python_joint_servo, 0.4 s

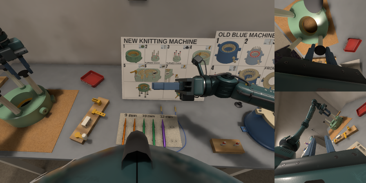R joints 55 60 -77 112 -10 39 -61, 391 -60 252, 0 100 0, 71 0 -70, 30. L joints 89 60 -87 70 -88 94 -120, 510 450 201, -5 -5 -100, 77 -64 -1, 34. Torso joints 410. Base. Head 0 49. Camera 107 -1 552, 66 0 -75, 0 -100 0
right.servo_j([0.968, 1.046, -1.340, 1.950, -0.180, 0.689, -1.059])
right.gripper.move(0.030)
left.servo_j([1.555, 1.054, -1.523, 1.215, -1.534, 1.640, -2.102])
left.gripper.move(0.034)
torso.move(0.410)
base.move(0.000, 0.000, 0.000)
head.move(-0.001, 0.854)

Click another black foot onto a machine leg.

right.servo_j([1.291, 1.111, -1.600, 1.815, -0.386, 0.901, -0.353])
right.gripper.move(0.033)
left.servo_j([1.553, 1.049, -1.524, 1.204, -1.532, 1.639, -2.108])
left.gripper.move(0.051)
